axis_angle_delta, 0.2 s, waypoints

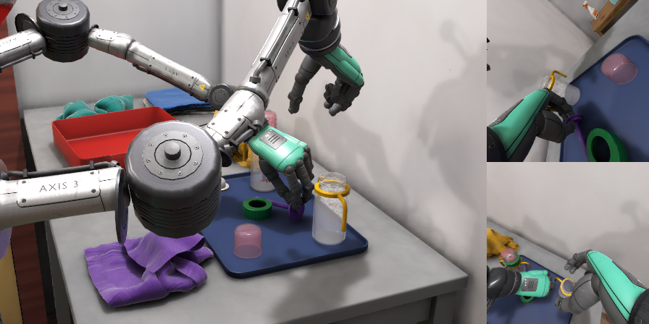R 682 -19 241, -15 38 -91, 99 10 -12, 56, tips 15 11 124, 23 82 125, 7 82 125, -10 40 66, -21 39 59. L 687 46 44, 34 -4 -94, -34 92 -17, 4, tips 15 -37 124, 23 -56 125, 6 -55 125, -10 -40 63, -21 -39 57. Base. Camera 217 -855 530, 35 86 -38, 93 -38 1

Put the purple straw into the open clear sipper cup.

right position: 0.0 0.8 0.0; rotation: 0.62 -0.06 0.78 2.5; gripper: 5.7; thumb: 0.0 0.0 0.0; index: 0.0 0.1 0.0; middle: 0.0 0.0 0.0; ring: 0.0 0.0 0.0; little: 0.0 0.0 0.1
left position: -0.1 0.0 1.8; rotation: -0.91 -0.42 0.00 2.1; gripper: 0.0; thumb: 0.1 -0.9 -0.3; index: -0.1 0.6 -0.2; middle: 0.0 0.5 -0.2; ring: 0.0 0.0 -0.3; little: 0.1 -0.1 -0.3
base: 0.0 0.0 0.0
